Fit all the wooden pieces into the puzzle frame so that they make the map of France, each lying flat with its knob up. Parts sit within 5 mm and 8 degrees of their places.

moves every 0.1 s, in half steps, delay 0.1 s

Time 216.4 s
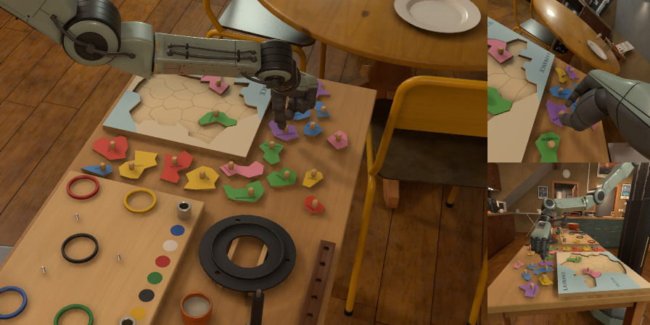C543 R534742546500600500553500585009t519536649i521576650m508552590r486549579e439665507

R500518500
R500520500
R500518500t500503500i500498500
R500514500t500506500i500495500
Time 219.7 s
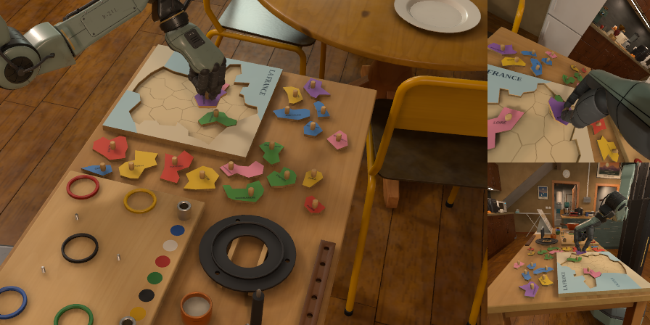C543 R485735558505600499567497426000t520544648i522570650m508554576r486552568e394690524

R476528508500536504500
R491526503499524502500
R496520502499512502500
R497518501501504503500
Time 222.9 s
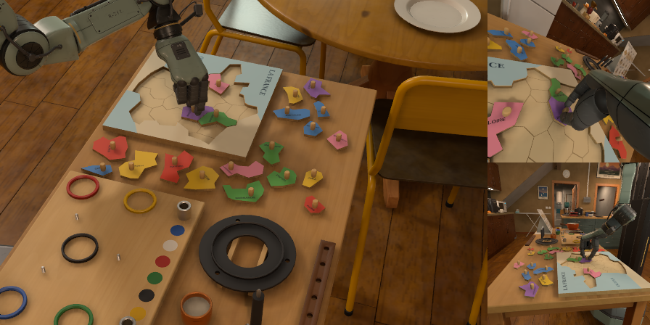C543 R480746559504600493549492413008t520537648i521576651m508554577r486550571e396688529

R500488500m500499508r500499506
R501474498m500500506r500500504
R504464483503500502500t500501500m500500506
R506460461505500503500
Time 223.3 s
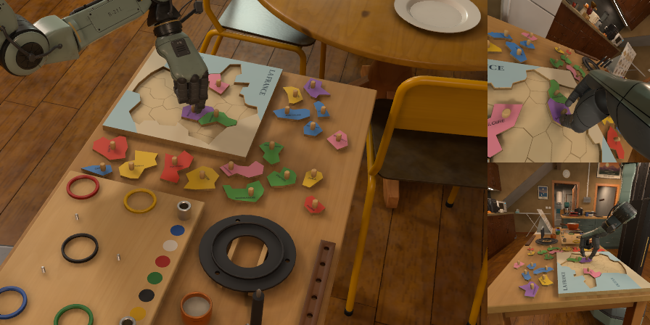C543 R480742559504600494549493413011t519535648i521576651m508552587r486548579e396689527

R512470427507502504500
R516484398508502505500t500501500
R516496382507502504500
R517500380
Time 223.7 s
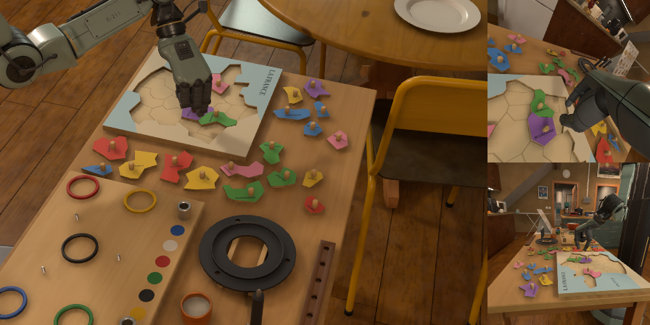C543 R483737541500600500548500413009t520536648i521576651m508552589r486548579e393692517

R516500387
R515500395498502499500
R513504409
R510510425
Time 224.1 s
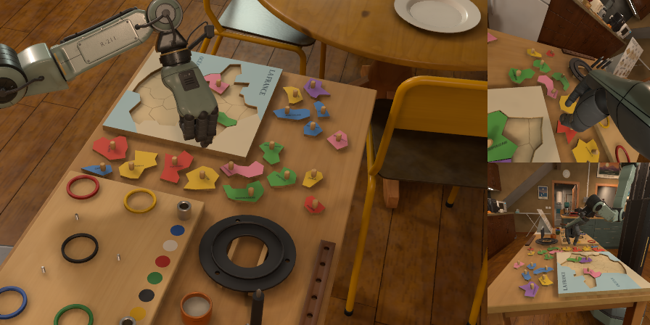C543 R487736516500600501547501412009t520536648i521576651m508553589r486549579e389694508

R507518448
R505522470
R501522487
R501516498
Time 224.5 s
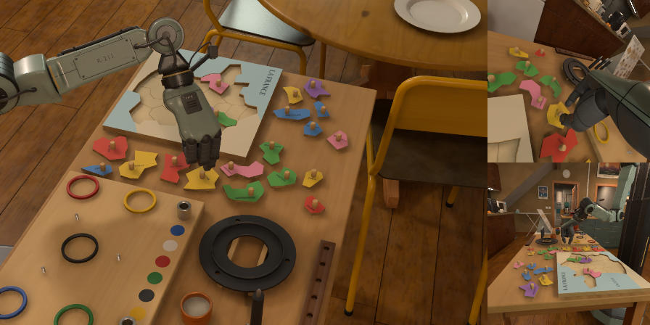C543 R488741506500600501547501412009t520536648i521576651m508553589r486549579e388695506

R499508502
hold
R500500500
hold
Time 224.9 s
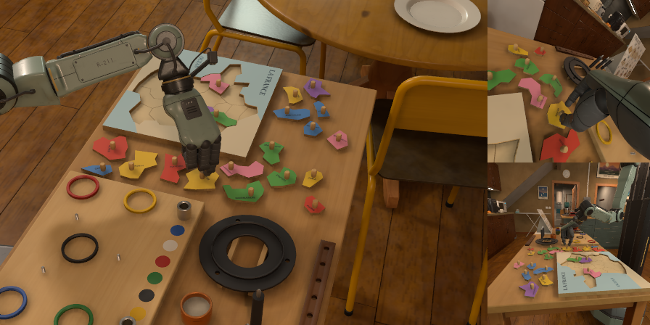C543 R488742506500600500547500412009t520536648i521576651m508553589r486549579e388695506

hold
R502508501
R502518501
R500522500
R498520499i500497499
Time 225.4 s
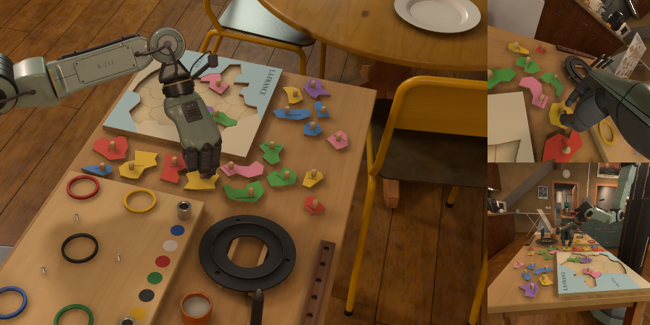C543 R488745506500600500547500412009t520536648i521576651m508553589r486549579e388695506

R500514500t500504500i500494499
R500508500i500495500
Rt500504500i500496500
Rt500503500i501496500
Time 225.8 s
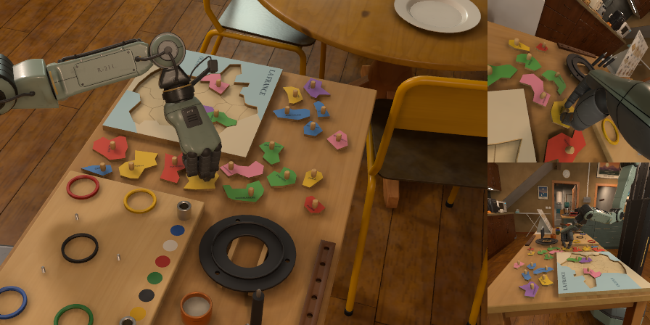C543 R488748506500600500547500412002t520540648i521570650m508553589r486549579e387695506

R500500500t500503500i501495500
Rt499500500i500499500
R500498500t500504499i500497499m500500499r500500499
R500486500t501508498i501493497m500500496r500500496
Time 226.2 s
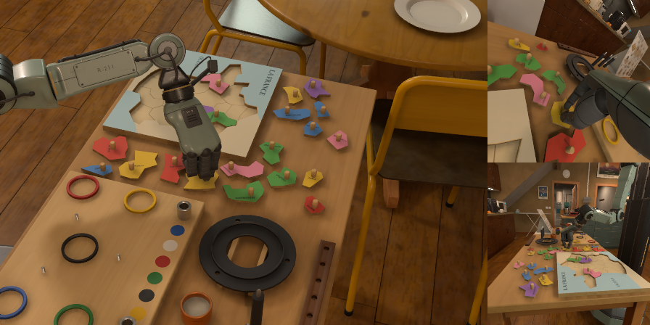C543 R488747506500600500547500412001t519541649i522569650m508553589r486549579e387695506

R499472502500498500500t501508497i501492497
R499462509498482499500t501509497i501491497m500500496r500500496
R499460521498462499500m500500496r500500497
R500464545498444499500t501509498m500500496r500500497
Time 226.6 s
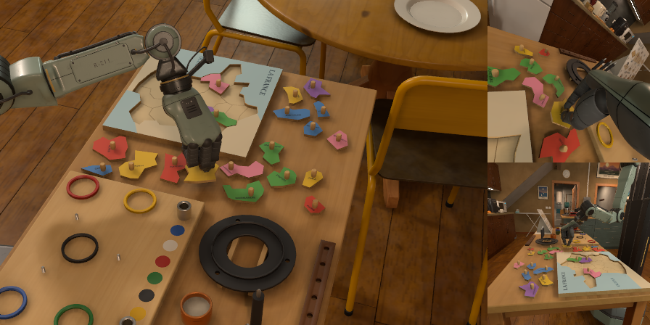C543 R488740508501600500560499420000t520542648i522568650m508553583r486549574e385696505

R500474571498430499500i501491497m500500496r500501497
R500488585498422499500m500500496r500501497
R499498590499418497500m500500496r500501497
R499500587501420498500
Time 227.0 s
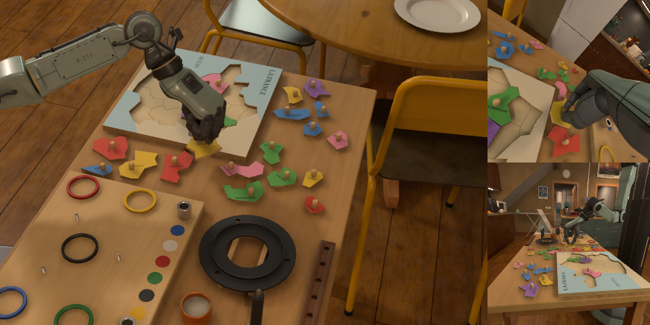C543 R488736526502600498594497466000t520542648i522568650m508553578r486550570e378697503

R498500584503422499500m500501498r500501498
R498502584503424499500
R499502583502426501500
R500500581502426501500r500501499
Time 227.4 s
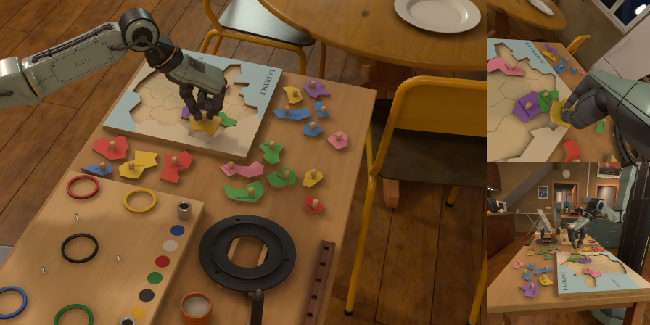C543 R487737545502600499597498524000t520542648i522568650m508554576r486551568e379697504

R500500581503426499500
R500502581504428500500
R500502581503428502500
R501504572502434501500
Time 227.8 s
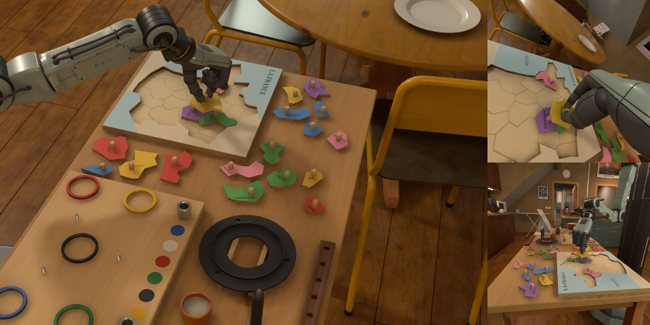C543 R487737563503600500570498572000t520542648i522568650m508554576r486552567e389695508

R502508560502444501500
R499514542503458502500
R499520523503472502500
R499520509502484501500
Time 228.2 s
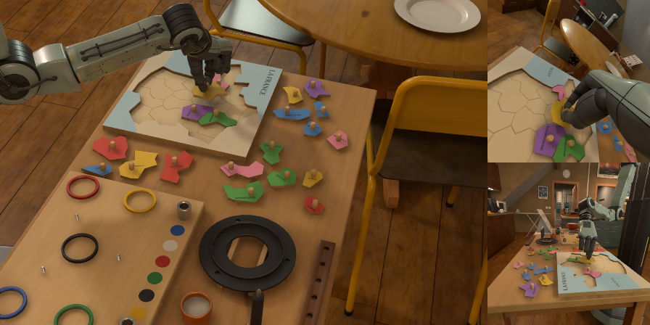C543 R487740573502600502542498591000t520542648i522568650m508554576r486552567e398691511

R501516503
R500510500
hold
hold
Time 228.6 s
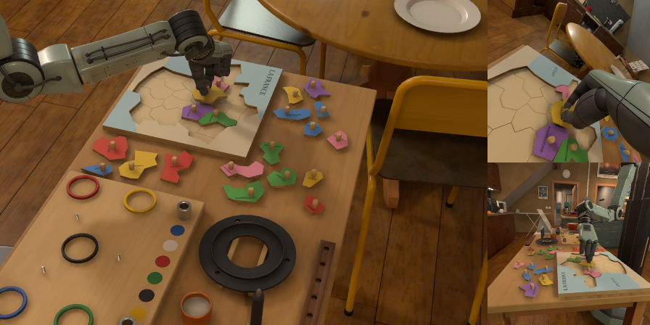C543 R487742573502600502540497592000t520542648i522568650m508554576r486552567e399691511

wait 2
R499502502498498499500
R498506503498494499500
R498508503t502510497m500500499
R500508500
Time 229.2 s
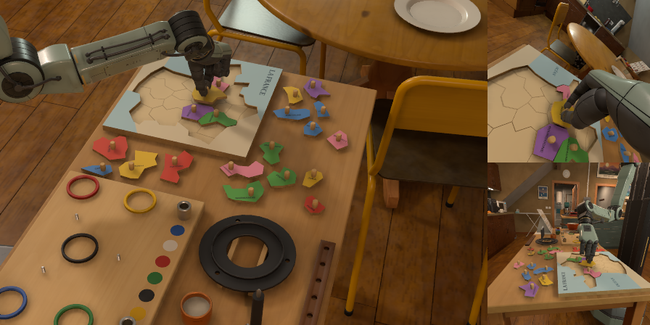C543 R487743573502600502537498593000t520542648i522568650m508554576r486552567e399691512

R500510500
R500510500
R500508500
R500506500
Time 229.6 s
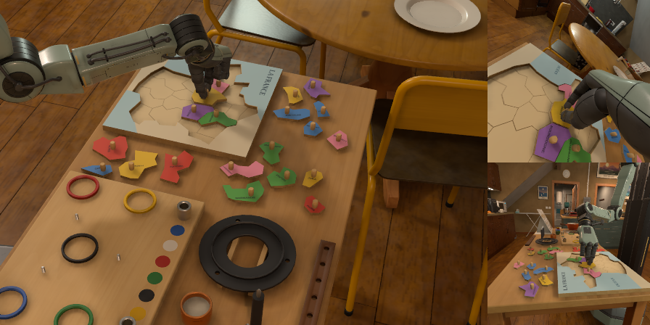C543 R487745573502600502537498593000t520543648i522568650m508554575r486552567e399691512

R498504499
hold
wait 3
R500500500t501505499i501495499
R500500500500498500500t500501500i500499500
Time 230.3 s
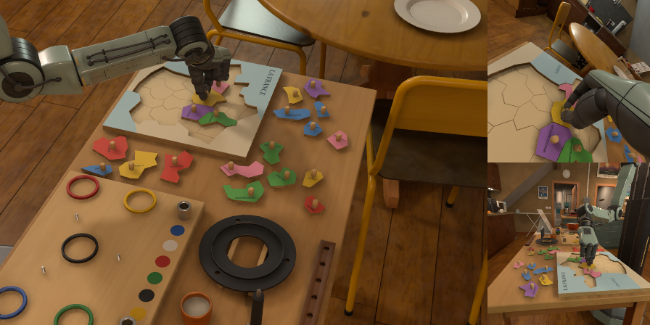C543 R487746573502600502537498593000t520542648i522568650m508554575r486552567e399691512

Rt500499500i500501500
hold
Rt500499500i500501500
Rt500499500
Rt500495500i499505500m500500501r500500501
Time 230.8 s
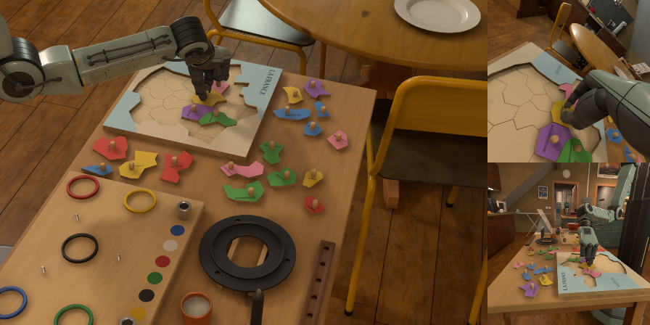C543 R487746573502600502536498593002t520540649i522570650m509554575r486552567e399691512

Ri499506500m500500502r500498505
Rt500497500m500499509r500497508
R500498500m500499506r500497508
R500486500m499499508r500499506
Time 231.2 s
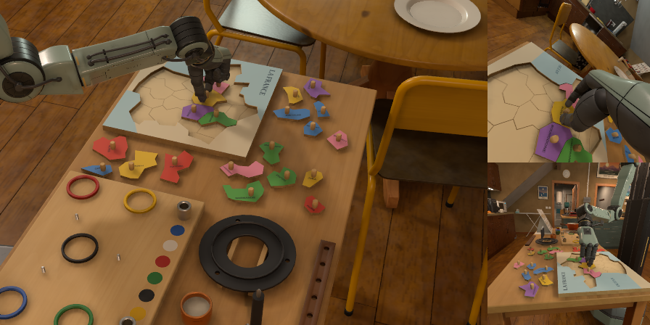C543 R487746573502600502536498593009t519536648i521576650m509553582r486548575e399691512

R501474498500498500500m499500506r500500504
R505464484500494500500m500500505
R510460466497488501500
R517472437496482502500m500500502
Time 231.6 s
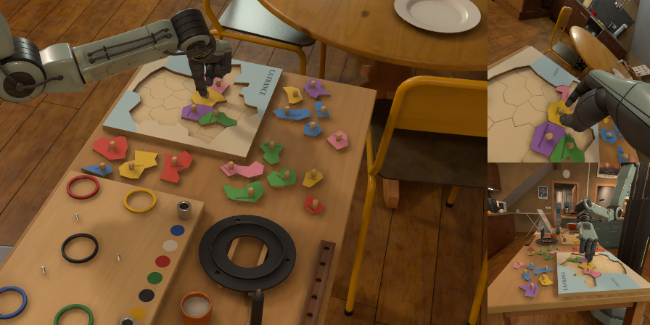C543 R488738570502600501532498595009t520536649i521576650m508552589r486548579e401690511

R525486409498478503500
R530494394499474502500
R531498389499472502500
R532500387499472502500
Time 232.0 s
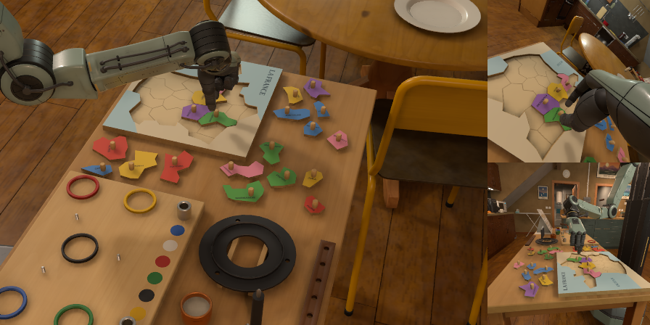C543 R494736548501600501513499599009t520536649i521576650m508552590r486548579e410687505

R531500389499472502500
R528500394499474502500
R527502403497478501500
R522506417497480501500
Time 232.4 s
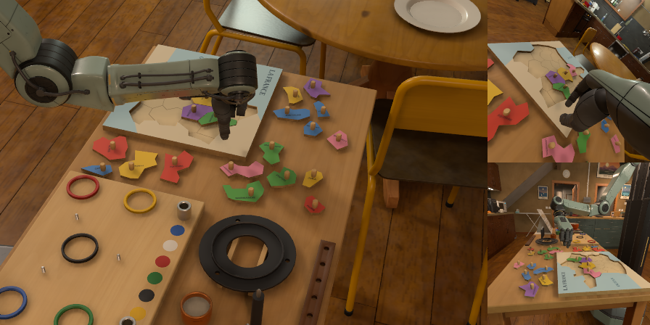C543 R500737524501600501494499600009t520536649i521576650m508552590r486548579e421681497

R518512435499482502500
R511518457499488502500
R505520477497492501500
R503518492
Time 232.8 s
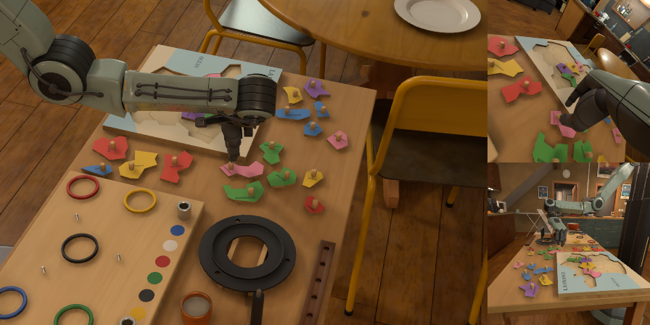C543 R503740514500600501483499599009t520536649i521576650m508552590r486548579e428675492

R501512498
R500506500
hold
hold
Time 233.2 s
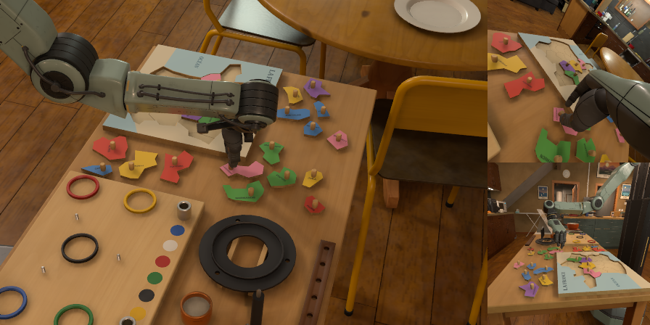C543 R503742514500600500483500599009t520536649i521576650m508552590r486548579e429675492

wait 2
R500510500
R500518500
R500520500
R500520500t500501500i500497500
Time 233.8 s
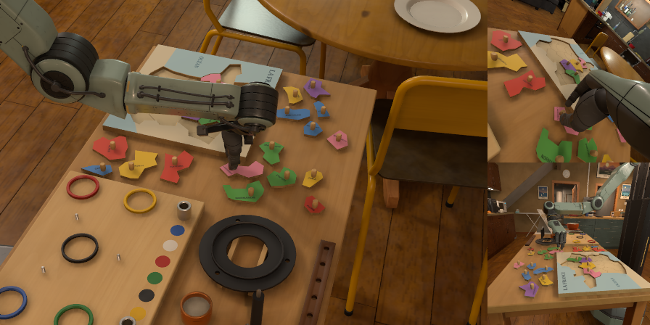C543 R503745514500600500483500599009t520536649i521576650m508552590r486548579e429675492

R500514500t500505500i501494500
R500508500i501494500
R500504500t500504500i501494500
Rt500504500i501494500
